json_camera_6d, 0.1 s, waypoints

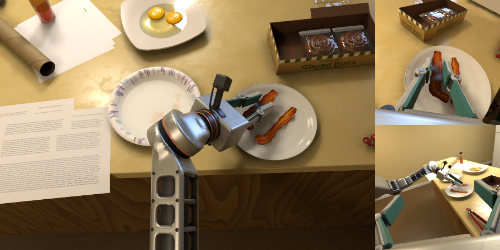R 521 38 456, -95 -15 27, 26 -84 47, 144. L 159 -47 787, 68 -27 68, 65 64 -41, 25. Camera 716, -6 -49 -87
{"right": {"position": [0.521, 0.038, 0.456], "rotation": [-0.157, -0.515, -0.843, 0.263, -0.845, 0.467], "gripper": 0.144}, "left": {"position": [0.159, -0.047, 0.787], "rotation": [0.327, -0.721, -0.611, 0.652, 0.640, -0.407], "gripper": 0.025}}

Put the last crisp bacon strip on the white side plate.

{"right": {"position": [0.520, 0.038, 0.456], "rotation": [-0.157, -0.515, -0.843, 0.262, -0.845, 0.467], "gripper": 0.144}, "left": {"position": [0.160, -0.040, 0.798], "rotation": [0.325, -0.728, -0.604, 0.663, 0.631, -0.402], "gripper": 0.024}}
